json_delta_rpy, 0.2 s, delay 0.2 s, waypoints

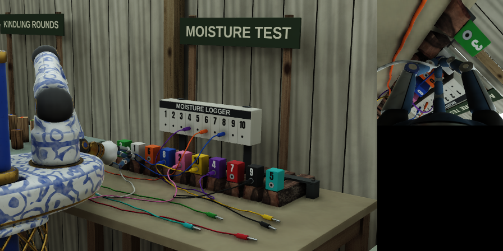R 539 207 854, 95 2 -31, 30 19 93, 5, tips 0 -12 147, 10 1 144, -9 0 143. Base. Camera -921 -1345 1364, 75 64 -18, 65 -76 1

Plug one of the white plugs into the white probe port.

{"arm": {"position": {"x": -1.5, "y": 1.0, "z": -3.8}, "rotation": {"roll": 0.2, "pitch": -2.6, "yaw": -0.1}, "grip": 0.15, "thumb": {"thumb_x": 0.0, "thumb_y": -5.8, "thumb_z": -0.1}, "index": {"index_x": 5.9, "index_y": 9.1, "index_z": 2.4}, "middle": {"middle_x": -8.1, "middle_y": 10.2, "middle_z": 3.6}}, "base": {"forward": 0.6, "left": 0.0, "turn_left": -0.1}}
